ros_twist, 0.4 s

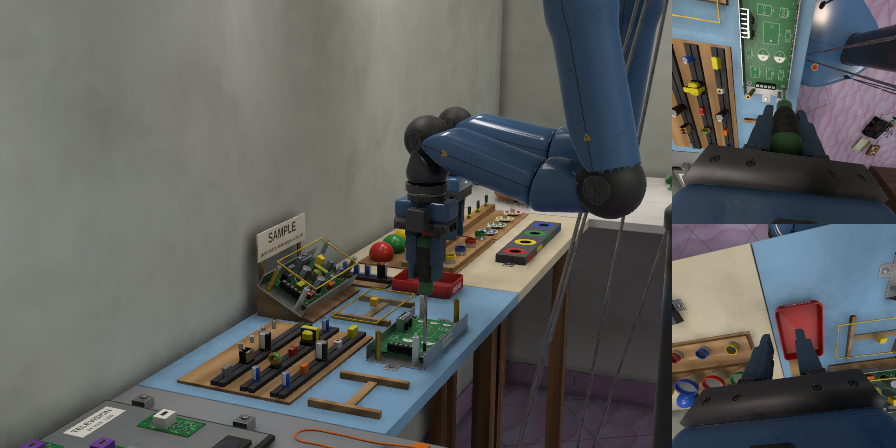R 422 -230 125, 0 0 -100, -10 100 0, 32. L 292 178 166, 0 0 -100, -100 -2 0, 31. Base. Camera -392 1637 650, 49 -84 -24, -86 -50 -1

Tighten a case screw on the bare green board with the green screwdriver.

right_twist: {linear: {x: 0.000, y: 0.000, z: 0.000}, angular: {x: 0.00, y: 0.00, z: 0.00}}
right_gripper: {position: 0.032}
left_twist: {linear: {x: -0.002, y: -0.004, z: -0.005}, angular: {x: 0.00, y: 0.00, z: 1.28}}
left_gripper: {position: 0.000}
cmd_vel: {linear: {x: 0.000, y: 0.000}, angular: {z: 0.000}}
